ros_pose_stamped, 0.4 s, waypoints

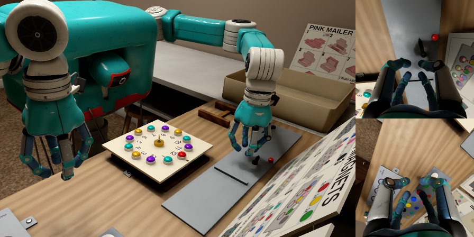R 381 -327 138, -1 0 -100, 96 -27 -1, 31, tips 0 -22 123, 22 0 123, 0 22 123, -22 0 123. L 544 68 52, 0 1 -100, 82 57 0, 24, tips 0 19 123, 19 0 123, 0 -19 123, -19 0 123. Base. Camera 735 -515 419, -51 73 -46, 80 60 6
right_pose: {position: {x: 0.3809, y: -0.3272, z: 0.1377}, orientation: {x: -0.798, y: -0.602, z: 0.003, w: 0.003}}
right_gripper: {position: 0.0308}
right_thumb: {thumb_x: 0.0000, thumb_y: -0.0223, thumb_z: 0.1231}
right_index: {index_x: 0.0222, index_y: 0.0000, index_z: 0.1229}
right_middle: {middle_x: 0.0000, middle_y: 0.0219, middle_z: 0.1232}
right_ring: {ring_x: -0.0221, ring_y: 0.0000, ring_z: 0.1234}
left_pose: {position: {x: 0.5439, y: 0.0676, z: 0.0517}, orientation: {x: -0.463, y: -0.886, z: -0.004, w: 0.004}}
left_gripper: {position: 0.0243}
left_thumb: {thumb_x: 0.0000, thumb_y: 0.0187, thumb_z: 0.1233}
left_index: {index_x: 0.0192, index_y: 0.0000, index_z: 0.1229}
left_middle: {middle_x: 0.0000, middle_y: -0.0189, middle_z: 0.1232}
left_ring: {ring_x: -0.0190, ring_y: 0.0000, ring_z: 0.1228}
base: {forward: 0.0000, left: 0.0000, turn_left: 0.000}

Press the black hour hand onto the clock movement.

right_pose: {position: {x: 0.3806, y: -0.3272, z: 0.1377}, orientation: {x: -0.798, y: -0.602, z: 0.003, w: 0.004}}
right_gripper: {position: 0.0309}
right_thumb: {thumb_x: 0.0000, thumb_y: -0.0218, thumb_z: 0.1232}
right_index: {index_x: 0.0217, index_y: 0.0000, index_z: 0.1229}
right_middle: {middle_x: 0.0000, middle_y: 0.0218, middle_z: 0.1232}
right_ring: {ring_x: -0.0222, ring_y: 0.0000, ring_z: 0.1234}
left_pose: {position: {x: 0.5689, y: 0.0832, z: 0.0394}, orientation: {x: -0.334, y: -0.943, z: -0.006, w: 0.003}}
left_thumb: {thumb_x: 0.0000, thumb_y: 0.0188, thumb_z: 0.1233}
left_index: {index_x: 0.0193, index_y: 0.0000, index_z: 0.1229}
left_middle: {middle_x: 0.0000, middle_y: -0.0186, middle_z: 0.1226}
left_ring: {ring_x: -0.0184, ring_y: 0.0000, ring_z: 0.1226}
base: {forward: 0.0001, left: 0.0000, turn_left: 0.000}
